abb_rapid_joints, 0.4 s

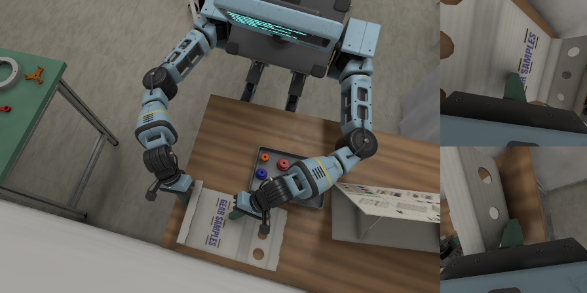R joints 126 22 -68 56 -93 76 33, 755 -130 817, 31 42 -85, 6 -90 -42, 0. L joints 125 18 -77 64 -93 60 54, 744 28 797, 39 -51 -77, 5 -82 57, 0. Torso joints 196. Base. Camera 887 71 1792, -34 -16 -93, -34 94 -3
T_ROB_R: MoveAbsJ [125.8,21.8,-68.1,56.4,-93.3,75.7,32.6], vmax, fine, tool0;
T_ROB_R: g_MoveTo 0.0;
T_ROB_L: MoveAbsJ [125.3,18.1,-76.8,64.2,-93.2,59.8,54.0], vmax, fine, tool0;
T_ROB_L: g_MoveTo 0.0;
Set_torso [195.7];
Set_base [0.0,0.0,0.0];

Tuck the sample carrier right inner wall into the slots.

T_ROB_R: MoveAbsJ [128.5,16.8,-71.4,54.7,-96.8,77.5,35.5], vmax, fine, tool0;
T_ROB_R: g_MoveTo 0.2;
T_ROB_L: MoveAbsJ [124.8,17.5,-77.1,63.3,-93.1,59.8,53.7], vmax, fine, tool0;
T_ROB_L: g_MoveTo 0.1;
Set_base [0.0,0.2,0.0];
